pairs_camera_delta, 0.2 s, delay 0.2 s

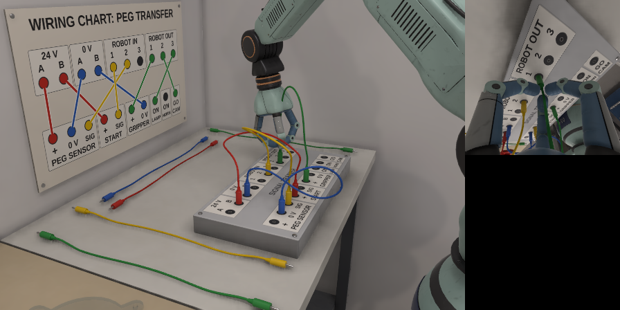R 118 -18 1046, 20 95 26, 87 -5 -50, 11, tips 0 -13 130, 11 6 130, -12 7 130. Base. Camera 436, -1 -93 -36

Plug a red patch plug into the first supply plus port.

position x=-3 y=-101 z=-39 rotation rx=-0.3 ry=-0.5 rz=-0.1 grip=+48 thumb thumb_x=+0 thumb_y=-23 thumb_z=+11 index index_x=+24 index_y=+14 index_z=+15 middle middle_x=-27 middle_y=+16 middle_z=+16
